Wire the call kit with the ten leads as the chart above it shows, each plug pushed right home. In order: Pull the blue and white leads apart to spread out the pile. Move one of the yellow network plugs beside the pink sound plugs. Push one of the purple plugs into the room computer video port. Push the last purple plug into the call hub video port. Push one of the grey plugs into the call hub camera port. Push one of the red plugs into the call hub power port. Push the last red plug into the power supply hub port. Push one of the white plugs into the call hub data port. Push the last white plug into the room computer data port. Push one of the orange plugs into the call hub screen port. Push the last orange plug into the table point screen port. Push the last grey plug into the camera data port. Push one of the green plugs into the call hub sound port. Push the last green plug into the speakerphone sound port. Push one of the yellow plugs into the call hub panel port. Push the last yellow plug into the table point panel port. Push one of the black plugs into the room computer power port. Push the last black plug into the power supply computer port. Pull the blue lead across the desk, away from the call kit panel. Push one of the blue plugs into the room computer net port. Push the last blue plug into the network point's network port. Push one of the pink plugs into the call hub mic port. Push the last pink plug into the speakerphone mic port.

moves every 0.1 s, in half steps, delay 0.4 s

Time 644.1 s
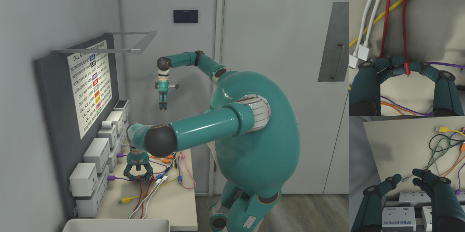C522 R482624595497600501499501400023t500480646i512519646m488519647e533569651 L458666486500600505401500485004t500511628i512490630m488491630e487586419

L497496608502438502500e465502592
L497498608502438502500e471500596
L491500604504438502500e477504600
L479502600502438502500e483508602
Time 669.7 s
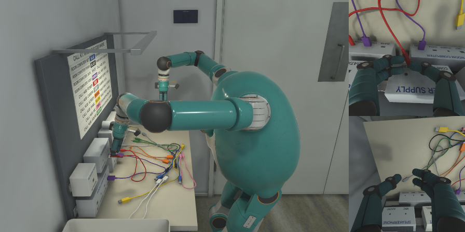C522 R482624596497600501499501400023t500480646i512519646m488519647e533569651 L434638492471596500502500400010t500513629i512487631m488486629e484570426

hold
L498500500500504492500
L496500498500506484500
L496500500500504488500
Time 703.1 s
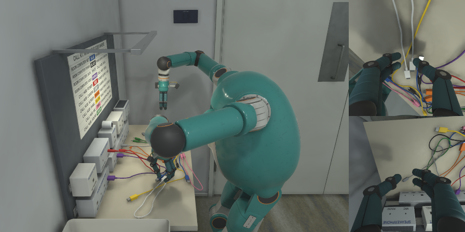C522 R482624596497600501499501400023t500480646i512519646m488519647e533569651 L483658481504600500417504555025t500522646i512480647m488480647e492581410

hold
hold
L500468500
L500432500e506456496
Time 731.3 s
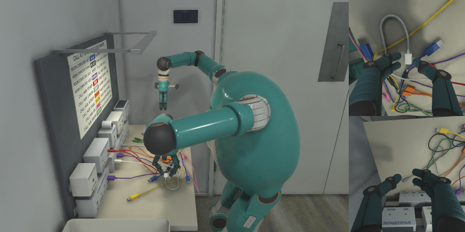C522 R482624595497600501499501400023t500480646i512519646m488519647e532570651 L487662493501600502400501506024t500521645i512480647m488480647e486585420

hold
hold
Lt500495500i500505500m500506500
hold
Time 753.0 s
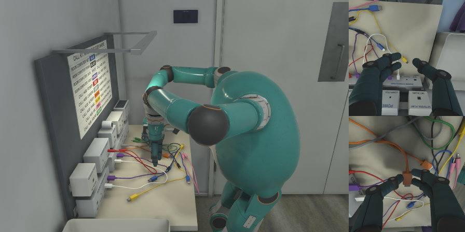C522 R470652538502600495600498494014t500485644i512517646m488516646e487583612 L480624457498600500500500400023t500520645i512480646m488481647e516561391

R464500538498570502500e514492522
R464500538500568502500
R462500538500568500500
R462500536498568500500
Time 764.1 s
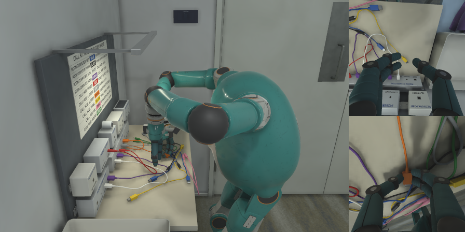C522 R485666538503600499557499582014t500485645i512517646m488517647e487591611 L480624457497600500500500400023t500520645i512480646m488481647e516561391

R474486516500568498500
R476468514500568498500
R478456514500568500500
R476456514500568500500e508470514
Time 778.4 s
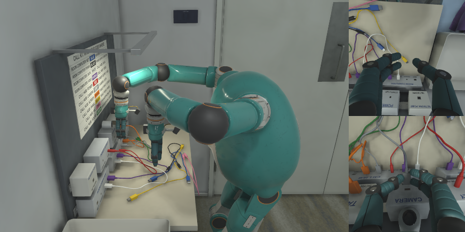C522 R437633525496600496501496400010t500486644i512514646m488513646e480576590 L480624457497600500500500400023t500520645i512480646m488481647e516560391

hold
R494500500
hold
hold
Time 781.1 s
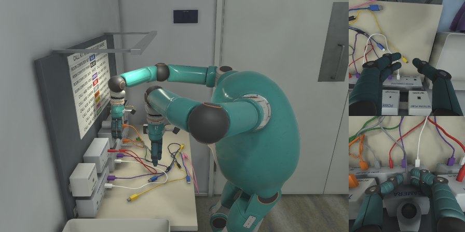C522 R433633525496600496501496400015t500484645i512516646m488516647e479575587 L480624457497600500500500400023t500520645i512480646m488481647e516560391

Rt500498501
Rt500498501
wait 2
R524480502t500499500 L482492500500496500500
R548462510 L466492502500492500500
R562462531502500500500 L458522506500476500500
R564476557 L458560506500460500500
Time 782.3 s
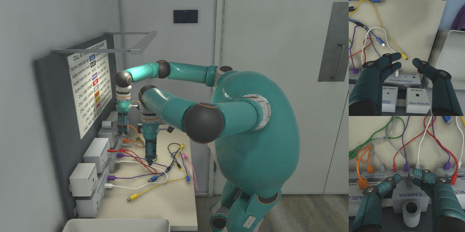C522 R441627528495600497501497400023t500479645i512520646m488519647e481572594 L474625457498600500509500400023t500520645i512480646m488481647e513561393

R559500584 L462562504500460502500
R557500584502500498500 L468548502500468502500
R557498584502502498500 L482526502500482502500
R559498584
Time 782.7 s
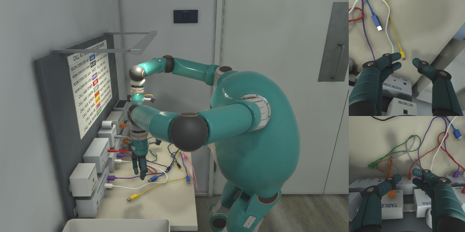C522 R454625545495600498500498400023t500479645i512520646m488519647e489569614 L464641458499600499544499410023t500520645i512480646m488481647e505569398

R559498582502500498500 L500500500
R555498580504500498500 L500500500500500500500
R547498570 L500500500
R536500554
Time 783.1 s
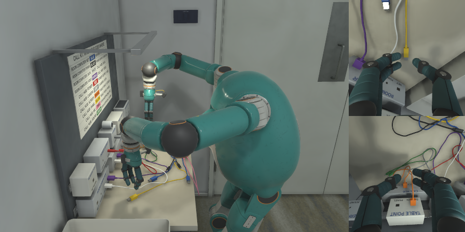C522 R467625563496600499499499400023t500479645i512520646m488519647e502568631 L458652459499600498564499423023t500520645i512480646m488481647e500575401

R520500530
R506500510
hold
hold
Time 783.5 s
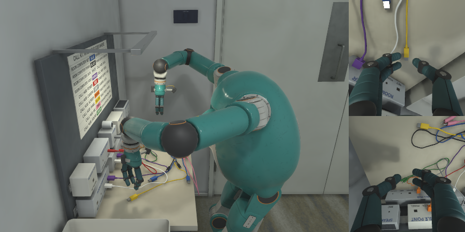C522 R479624580496600500499500400023t500479645i512520646m488519647e519565643 L458652459498600498564499423023t500520645i512480646m488481647e500575401

R500500500
hold
hold
hold
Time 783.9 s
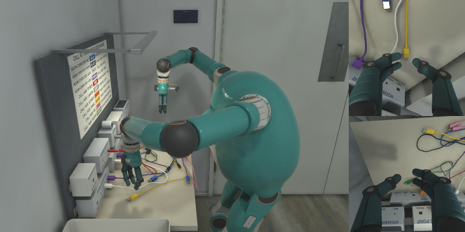C522 R481624583497600500499500400023t500479645i512520646m488519647e524564646 L458652459498600498564499423023t500520645i512480646m488481647e500575401

Rt500497501i500503501m500503501
Rt500484505i500516504m500516504
Rt500467505i500532504m500534504
Rt500455500i500546500m500542500
Rt500465497i500537497m500538496
Rt500477494i500524495m500524495
Ri500510497
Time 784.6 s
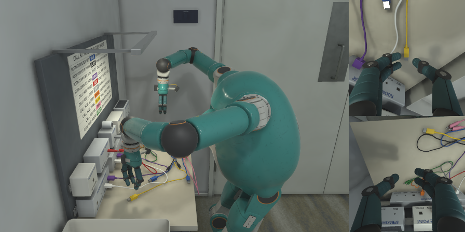C522 R481624583497600500499500400043t500469649i512529649m488529650e524564646 L458652459498600498564499423023t500520645i512480646m488481647e500575401

Rt500495498
hold
R498498500t500504501i500497500m500497500 L500496500
R484492500500504500500t500513500i500488500m500488500 L508472500500504500500
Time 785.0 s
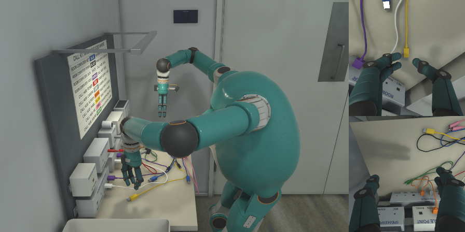C522 R481624583497600500499500400126t500428646i512571647m488571647e524564646 L458652459498600498564499423023t500520645i512480646m488481647e500575401

R466486500500512500500m500488500e480492486 L518444500500512500500
R456506500500530500500t500510499i500490499m500489499e472502484 L538430498500532500500
R456534500500548500500t500507500i500490500m500489500e470514486 L556428494500552500500
R460552500500558500500t500506500i500489500m500489500e468526486 L566430491500562500500
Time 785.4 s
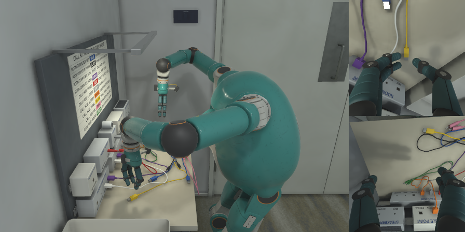C522 R481624583497600500499500400126t500428646i512571647m488571647e524564646 L458651459499600498564499423023t500520645i512480646m488481647e500575401

R460554500502560502500t500505500i500488500m500488500e468528486 L570432491500564498500
R460556500502560502500t500506500i500489499m500488497e468526484 L562440491500558498500
R458552500500560502500t500507500i500488493m500488492 L550450494500548500500
R458554500500560502500t500508500i500488488m500487486 L530472496500528498500
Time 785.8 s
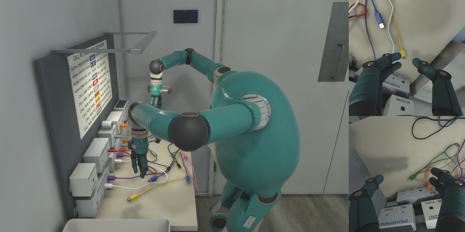C522 R472627584497600501473501404097t500441646i512556647m488555647e518565643 L467636458497600499540500408023t500520645i512480646m488481647e506568397

R456552500502558502500t500509498i500488486m500489487 L512490500
R452556500502548502500t500509494i500489490m500490492 L500500500
R450558500500534502500t500509490i500490495m500490497 L498500500500500500500
R454554500500518500500t500511487i500491498m500489499
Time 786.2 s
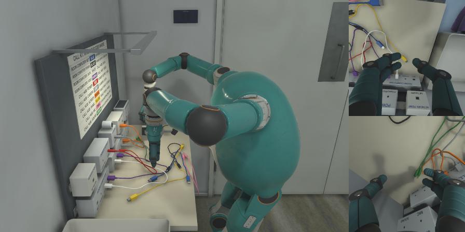C522 R463639584498600504433501425074t500449646i512540643m488539641e511571640 L479624457497600500502500400023t500520645i512480646m488481647e515562391

R460546500t500511490i500489500m500495500
R476528498500502502500t500509494i500495500m500495500
R492510500500500502500t500507498i500495500m500496500
Rt500505499m500496500
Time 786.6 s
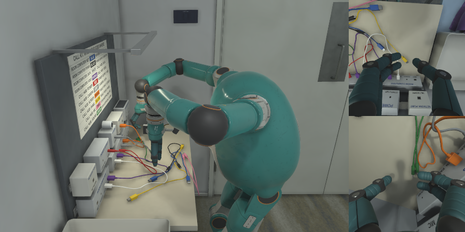C522 R453652584499600505413502450048t500461638i512526631m488525631e504578635 L480624457497600500500500400023t500520645i512480646m488481647e516561391

R500498500t500505500
Rt500507500
L500502500
Rt500505500
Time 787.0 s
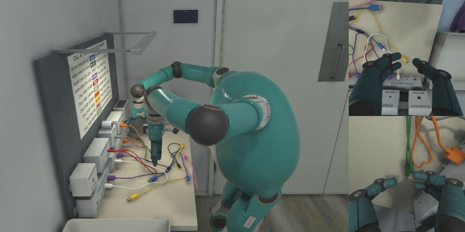C522 R449656584499600506413502451029t500473630i512519631m488519631e501582632 L480624457497600500500500400023t500520645i512480646m488481647e516561391

Rt500502499i500497499m500498499
Rt500502500i500499500m500499500
Rt500501500i500500501m500501500
Rm500501500
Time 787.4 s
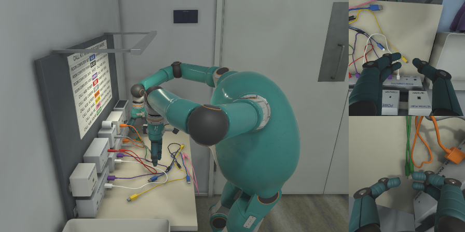C522 R449656584498600505413501451020t500480630i512517630m488517631e501582632 L480624457497600500500500400023t500520645i512480646m488481647e516561391

Ri500501500
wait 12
R498508492490500512500
R496516484482500524500
R496518480478498528500
R496518480478498528500
R494522480478500528500e532508526
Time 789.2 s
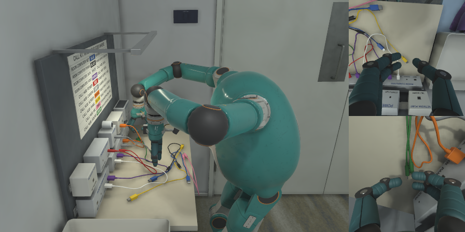C522 R449656584498600505413501451018t500482630i512517630m488517630e501582632 L480624457497600500500500400023t500520645i512480646m488481647e516561391

R496526480480500524500
R498534486488498514500
R502542494
R508526502
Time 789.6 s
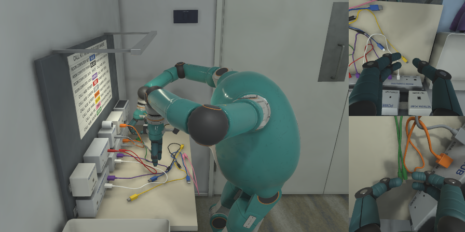C522 R447660580480598491415478452018t500482630i512517630m488517630e508584638 L480624457497600500500500400023t500520645i512480646m488481647e516561391

R516510510
R522506514t500497502
R524504516t500497502
R524502516t500497502
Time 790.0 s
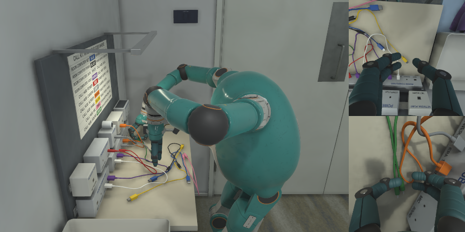C522 R446667576469593482419464454017t500483629i512517630m488517630e511588640 L480624457497600500500500400023t500520645i512480646m488481647e516561391

R526502514t500498502
R524502514
R522500512502500498500
R512486508508502490500t500498501
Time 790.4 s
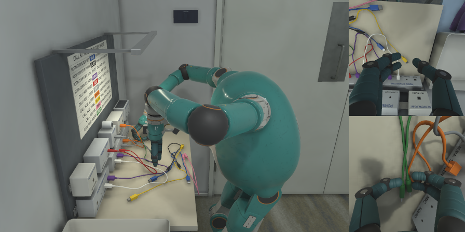C522 R450668579469593482419464454017t500483629i512517630m488517630e514587642 L480624457497600500500500400023t500520645i512480646m488481647e516561391

R502472504516502480500
R498468508520500474500t500500499
R500476516522500472500t500501499
R502484526522500472500
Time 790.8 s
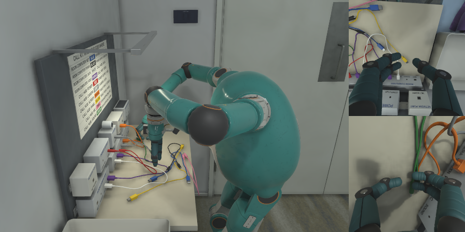C522 R455668581469594483419465454018t500482630i512517630m488517630e518586645 L480624457497600500500500400023t500520645i512480646m488481647e516561391

R504492530520500474500
R502496520512502484500
hold
hold
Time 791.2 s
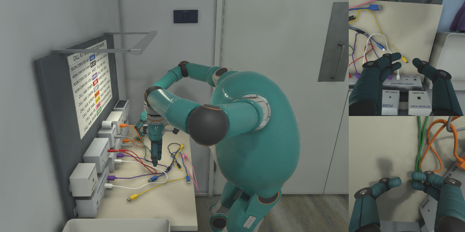C522 R456662584486599496414486451019t500481630i512517630m488517630e511583641 L480624457497600500500500400023t500520645i512480646m488481647e516561391

hold
hold
R494502498496472504500
R488502494490446510500e512494510
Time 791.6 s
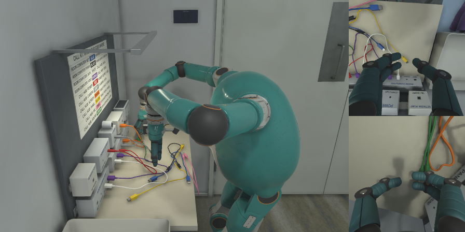C522 R457661588498600505413501451019t500481630i512517630m488517630e507582638 L480624457497600500500500400023t500520645i512480646m488481647e516561391

R486502494486438512500
R486502492486436510500
R484502494484436508500
R482502494484436506500
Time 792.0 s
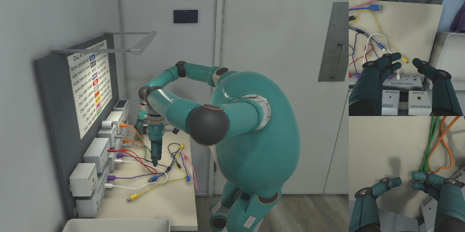C522 R456661588496600502420498440019t500481630i512517630m488517630e508582638 L480624457497600500500500400023t500520645i512480646m488481647e516561391

R482502494484438504500
R484502492482436502500
R484502492482436500500
R482504494482436498500
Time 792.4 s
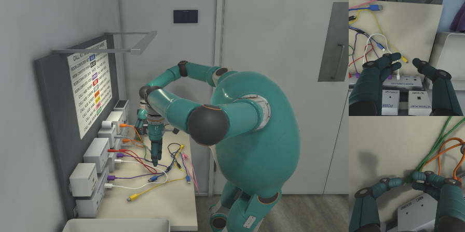C522 R453662586491599487457485411019t500481630i512517630m488517630e511582641 L480624457497600500500500400023t500520645i512480646m488481647e516561391

R480502494484436496500e470520472
R482502492486440496500
R490500494490462498500
hold
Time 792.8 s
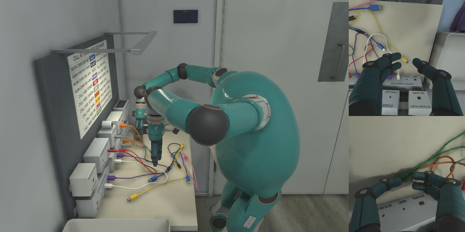C522 R449662584500596472501472404019t500481630i512517630m488517630e510586640 L480624457497600500500500400023t500520645i512480646m488481647e516561391

R500500500
hold
hold
hold
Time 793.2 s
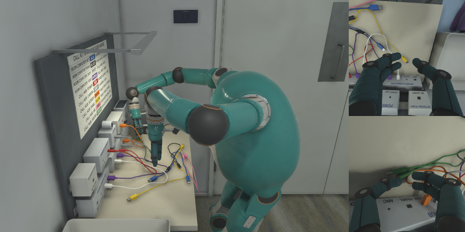C522 R447662583514593465532463413019t500481630i512517630m488517630e504590634 L480624457498600500500500400023t500520645i512480646m488481647e516561391

R498510502500498500500
R496520502
R498526500500498500500
R502522500500498500500
R510514504
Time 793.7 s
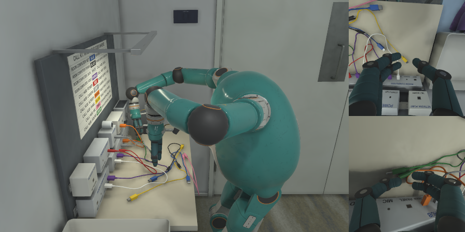C522 R447663583514593466532463413019t500481630i512517630m488517630e504590634 L480624457497600500500500400023t500520645i512480646m488481647e516561391

R518508504
R520504496
R520502488
R522502488
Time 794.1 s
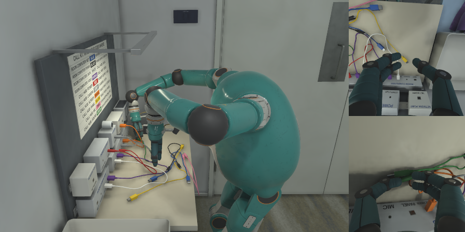C522 R447667583514593466534463413018t500482629i512517630m488517630e503593633 L480624457497600500500500400023t500520645i512480646m488481647e516561391

R524502494
R526502500
R526502502
R526502502
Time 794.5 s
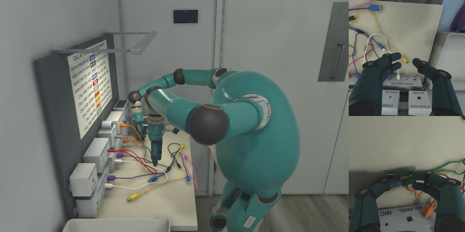C522 R451668582514593466534463413018t500482629i512517630m488517630e505593635 L480624457497600500500500400023t500520645i512480646m488481647e516561391

R524500502
R514492502e506486508
R502482502
R494474500
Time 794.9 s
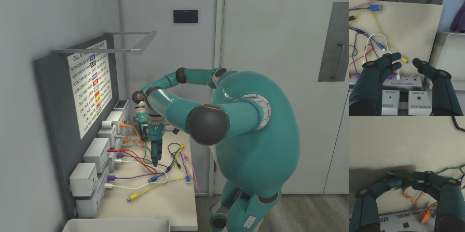C522 R456668582514593466534463413018t500482629i512517630m488517630e508592638 L480624457497600500500500400023t500520645i512480646m488481647e516561391

R494472500500504500500
R498482502504524502500
R502492504510548504500
R506498504512560502500
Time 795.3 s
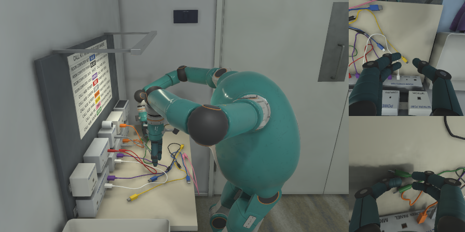C522 R458665582514593466534463413018t500482629i512517630m488517630e510589640 L480624457497600500500500400023t500520645i512480646m488481647e516562391

R506498504510564502500
R504498504510564502500
R504498502512562500500
R504498502512562498500e498484498
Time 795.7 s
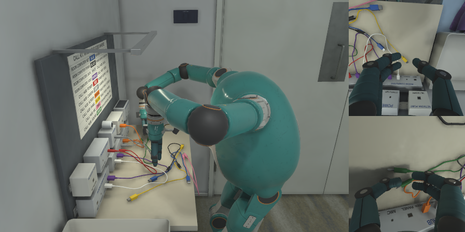C522 R458662582505595468513468406018t500482629i512517630m488517630e513586642 L480624457497600500500500400023t500520645i512480646m488481647e516561391

R504498502510564496500
R504498502510564496500
R504500502510564494500
R502498502510564492500
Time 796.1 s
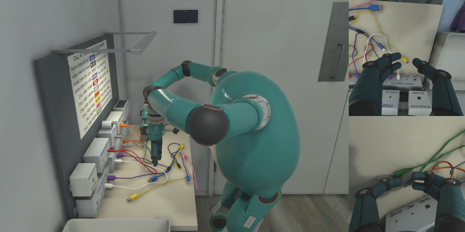C522 R459662583491597478469476408018t500482629i512517630m488517630e516583644 L480624457497600500500500400023t500520645i512480646m488481647e516561391

R502498502508562492500
R502498502508562492500
R502498502506564490500
R500498504506564490500e480500484
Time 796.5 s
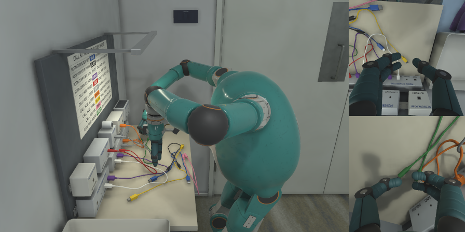C522 R459661584487599491429484431018t500482629i512517630m488517630e515581643 L480624457497600500500500400023t500520645i512480646m488481647e516561391

R500500504504562490500
R502498504504562488500
R502500504502558488500
R500498502500536494500
